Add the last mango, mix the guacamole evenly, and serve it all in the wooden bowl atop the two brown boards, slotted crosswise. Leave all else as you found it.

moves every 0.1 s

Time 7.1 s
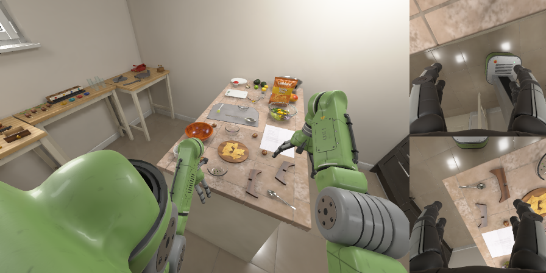C540 R586616351500600500426500568126t518426647i518574647m482574647r482426647e565571279 L485659348500600500574500432126t518574647i518426647m482426647r482574647e471624278 E543540

R500499498 L500499498
E490501
E466504
E432507
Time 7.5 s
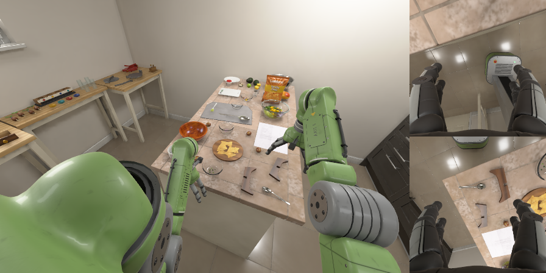C541 R577616358500600500422500562126t518426647i518574647m482574647r482426647e561571284 L476659347500600500578500438126t518574647i518426647m482426647r482574647e467624275 E538540

E401511
E382513
E381513
E397511
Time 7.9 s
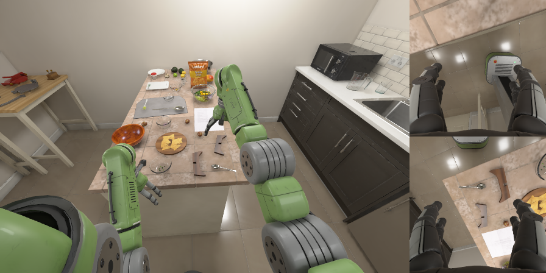C544 R508615380500600500402500518126t518426647i518574647m482574647r482426647e528570308 L424658324500600500598500482126t518574647i518426647m482426647r482574647e449623257 E511543

E429508
hold
hold
hold
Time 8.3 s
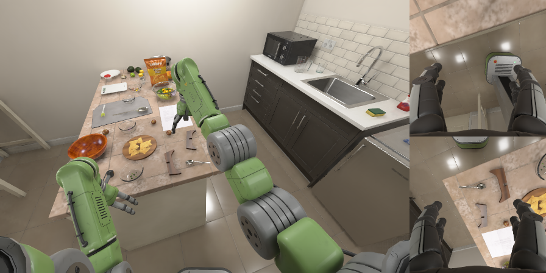C545 R481615380500600500400500500126t518426647i518574647m482574647r482426647e513570312 L408657309500600500600500500126t518574647i518426647m482426647r482574647e445622248 E500545

hold
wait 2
R502499498501499500500 L499499499500500501500t500499500i500501500m500501500r500499500
R501496498504497497500t500506500i500494500m500494500r500506500 L490497499499502504500t500494500i500506500m500506500r500494500
R500493497508493493500t500512500i500489500m500489500r500511500 L478494498498505508500t500488500i500512500m500512500r500488500
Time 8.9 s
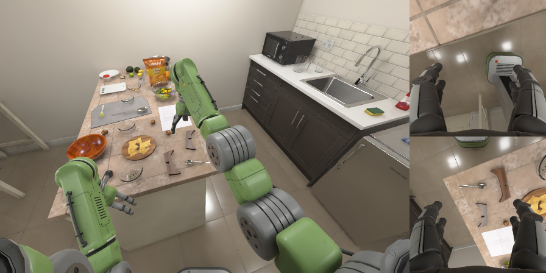C545 R480614380502600502400502498126t518428647i518572647m482572647r482428647e513570311 L406657309498600499600502499126t518572647i518428647m482428647r482572647e445622248 E500545

R499490496513489488500t500511500i500489500m500489500r500511500 L464492496497508513500t500489500i500512500m500512500r500488500
R499488496517486485500t500509499i500490499m500490499r500511499e487518478 L454490495496509517500t500491500i500511500m500511500r500489500e496501506
R499487496518484483500t500506500i500489500m500489500r500511500 L449488496496510519500t500494500i500511500m500511500r500489500
R500489496518484482500t500505500i500489500m500489500r500511500 L449487497495511519500t500495500i500511500m500511500r500489500
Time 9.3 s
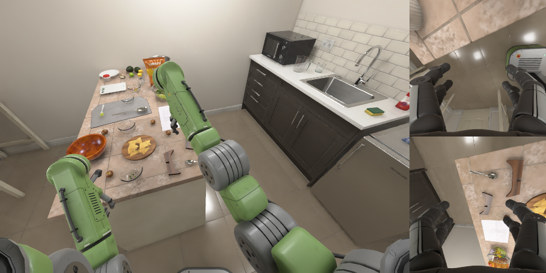C545 R480609380519594527405524481101t518441647i518558647m482558647r482443647e508576302 L386653308476597495596524485100t518559647i518443647m482443647r482557647e442622252 E500545

R501490497517484481500t500506500i500488500m500488500r500512500 L451483499495511520500t500495500i500511500m500511500r500489500
R501492497517484480500t500507500i500489500m500489500r500511500 L453479501495511521500t500493500i500511500m500511500r500489500
R501492497517484480500t500508500i500489500m500489500r500511500 L454475502494512522500t500492500i500511500m500511500r500489500
R501494496516485480500t500508500i500488500m500488500r500512500 L456472503494512523500t500491500i500512500m500512500r500488500
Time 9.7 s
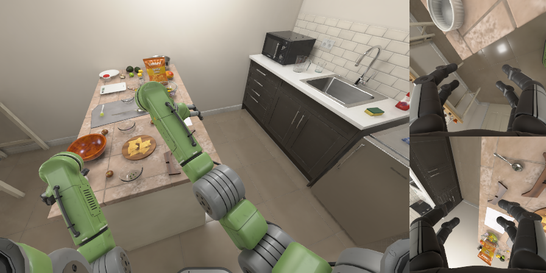C545 R480605380533576556423556470079t518449647i518544647m482544647r482456647e506587290 L364645308448585494581548467078t518551647i518456647m482456647r482544647e439625256 E500545

R501494497515485479500t500508500i500495500m500495500r500505500 L458469505494511523500t500491500i500512500m500512500r500488500
R501495497515485478500t500509500i500495500m500495500r500505500 L460467507494511522500t500491500i500512500m500512500r500488500
R501496497515485478500t500509500i500497500m500497500r500503500 L464464509493512522500t500492500i500512500m500512500r500488500
R501497498515485477500t500500499i500498500m500498500 L468461511493512523500t500490500i500506500m500506500r500494500
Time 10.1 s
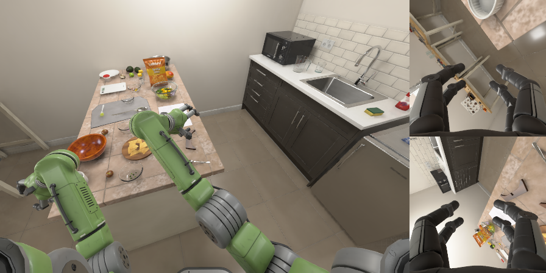C545 R480602380538549579453583471061t518460647i518537647m482537647r482463647e508600280 L346631311423564497556565449054t518540647i518470647m482470647r482530647e436627259 E500545

R502497498515485476500t500508499i500485497m500485497r500515497 L470458513493512524500t500488500i500506500m500506500r500494500
R502497498514485476500t500502500i500499500m500499500r500501500 L473456514493512524500t500488500
R502497498514486476500t500506500i500493499m500493499r500506499 L478455515492512524500t500496499i500508498m500508498r500492498
R502498498514486475500t500501500i500506501m500506501r500493501 L484453517492512524500t500488496i500520493m500520493r500480493
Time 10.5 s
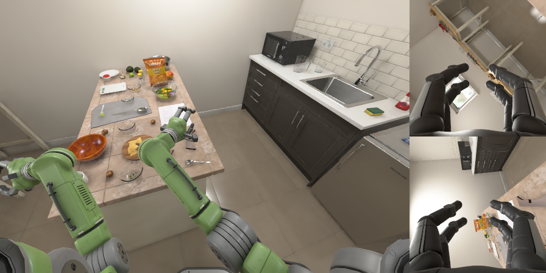C545 R480599380530518594491598484050t518464646i518531646m482531646r482470646e516612271 L333611318406535506522572434034t518527647i518477647m482477647r482523647e433628262 E500545

R503499499514486475500t500501500 L489452519492511525500t500497499i500502499m500502499r500498499
R504499500514486474500 L493451521492511525500t500491498i500508498m500508498r500492498
R504499500514487474500 L498452522491512525500t500503502i500489504m500489504r500511504e498499502
R504500500514487474500 L502452522491512526500
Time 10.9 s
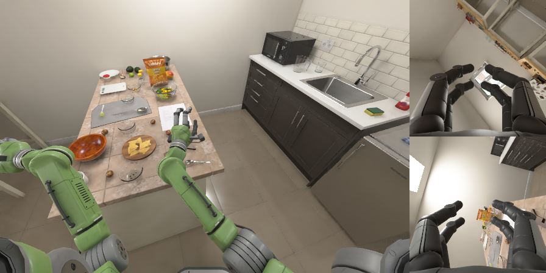C545 R480598380512490599531595506053t518465646i518534647m482534647r482465646e526621264 L328590327402502520486564424019t518520645i518485644m482485644r482515644e432629263 E500545

R504500499514487474500 L509454523491511526500i500491502m500491502r500509502
R504500499514487473500 L515455524491511525500
R504500500514487473500 L519456525491511526500
R504500500513488474500 L522460525491511526500
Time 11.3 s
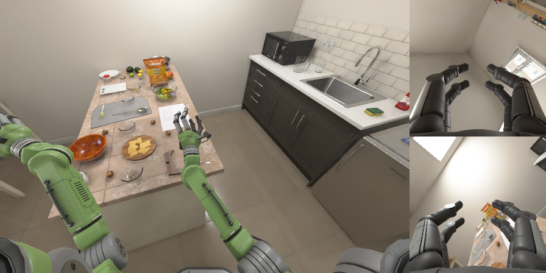C545 R480597380484471594561572533053t518465646i518535647m482535647r482465647e535627259 L333570339412470536454541421032t518524647i518476646m482476646r482524646e430629265 E500545

R503499500512489475500 L526466523491510524500
R502500500511489477500 L528472521492508522500
R503501500510490479500 L528476519492508521500
R503500501510491480500 L528479517493508519500
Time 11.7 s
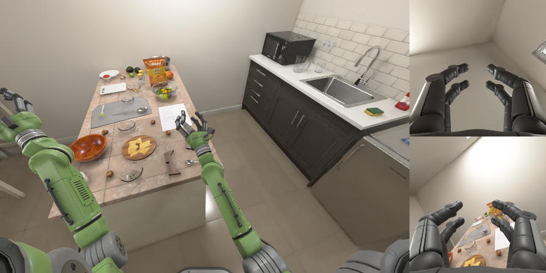C545 R480598380459466584575541553053t518465646i518535647m482535647r482465647e539637260 L345557349431450552435512425032t518524647i518476646m482476646r482524646e430629265 E500545

R502499500510491480500 L528481516493507518500
R502499499510490478500 L533483518492507520500
R503500499511489476500 L540485519491508524500
R503500499513488474500 L546488519490509526500
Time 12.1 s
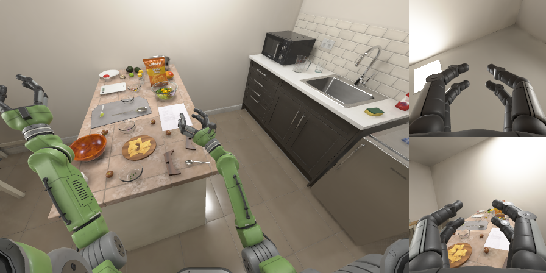C545 R480598380437470572574506567053t518465646i518535647m482535647r482465646e541643266 L360550358454439564429483432032t518524647i518476646m482476646r482524646e431626264 E500545

R503501499513487473500 L549491520490509526500
R502501500513487472500 L550496519490509526500
R502501500512486472500 L550502518490508526500
R502501500512486473500 L549508516489508526500
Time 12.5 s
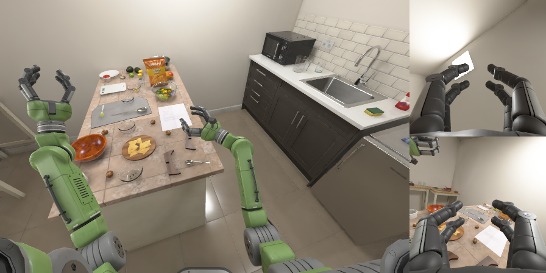C545 R480598380416488553554465577053t518465646i518535647m482535647r482465647e542639277 L381548367486438578435447446032t518524647i518476646m482476646r482524646e432623264 E500545

R501501500512486473500 L549511514489508527500
R501501500511486473500 L548516512489508527500
R501501500511486473500 L547520509489508527500
R501502500510486473500 L545525507489508527500
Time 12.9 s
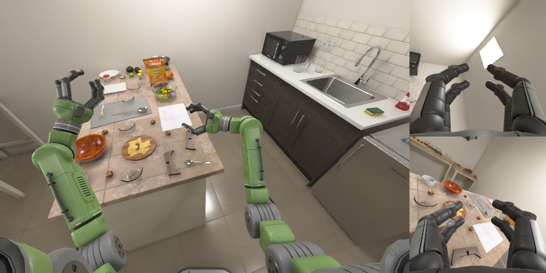C545 R480600380408515535518436575053t518465646i518535647m482535647r482465646e543630292 L402556373517453587457417463032t518524647i518476646m482476646r482524646e432622264 E500545

R500502499510486473500 L544528507489508527500
R500502499510485473500 L541532505489508527500
R500503500509485474500 L537536502489508527500
R499503500508485474500 L533539499489508527500
